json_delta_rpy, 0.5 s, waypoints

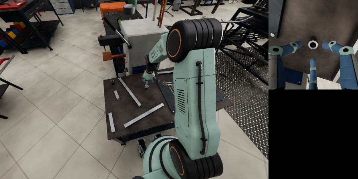R 488 -43 880, 0 0 -100, 5 100 0, 56, tips 0 -41 146, 29 17 146, -29 17 146. Base. Camera 42 192 1510, 54 -14 -83, -25 -97 0

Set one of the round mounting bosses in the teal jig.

{"arm": {"position": {"x": 0.3, "y": -0.2, "z": -14.7}, "rotation": {"roll": 0.0, "pitch": -0.1, "yaw": 0.0}, "grip": 0.38, "thumb": {"thumb_x": 0.0, "thumb_y": 5.5, "thumb_z": 1.0}, "index": {"index_x": 1.5, "index_y": 0.5, "index_z": 0.7}, "middle": {"middle_x": -1.5, "middle_y": 0.5, "middle_z": 0.7}}}
